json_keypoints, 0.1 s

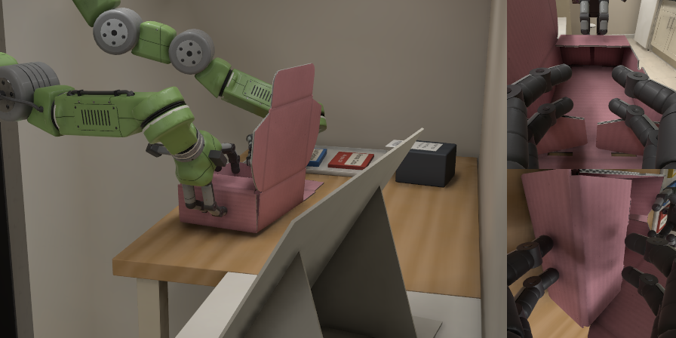R 548 -102 81, 4 76 -65, 4 65 76, 66, tips 18 -43 146, 18 39 146, -18 39 146, -18 -43 146. L 564 102 93, -6 -99 -13, -100 6 -2, 37, tips 19 26 146, 18 -26 147, -18 -26 147, -18 26 147. Base. Camera 1074 -1336 464, -34 91 -25, 94 35 0
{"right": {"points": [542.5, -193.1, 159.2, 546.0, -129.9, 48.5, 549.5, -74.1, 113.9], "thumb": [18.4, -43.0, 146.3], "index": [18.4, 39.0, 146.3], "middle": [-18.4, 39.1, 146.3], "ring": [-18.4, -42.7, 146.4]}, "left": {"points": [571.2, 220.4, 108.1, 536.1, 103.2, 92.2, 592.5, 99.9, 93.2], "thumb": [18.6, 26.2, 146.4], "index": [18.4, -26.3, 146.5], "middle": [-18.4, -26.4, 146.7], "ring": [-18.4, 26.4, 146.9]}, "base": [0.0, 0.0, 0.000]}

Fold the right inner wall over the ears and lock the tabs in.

{"right": {"points": [543.9, -187.0, 160.4, 547.7, -125.8, 51.2, 550.6, -76.0, 102.7], "thumb": [18.4, -35.1, 145.4], "index": [18.4, 31.0, 145.3], "middle": [-18.4, 31.5, 145.4], "ring": [-18.4, -32.8, 145.5]}, "left": {"points": [569.8, 219.9, 101.8, 534.0, 102.8, 86.8, 590.9, 99.3, 86.9], "thumb": [18.5, 26.4, 146.4], "index": [18.4, -26.7, 146.6], "middle": [-18.4, -33.3, 147.9], "ring": [-18.4, 29.2, 147.1]}}
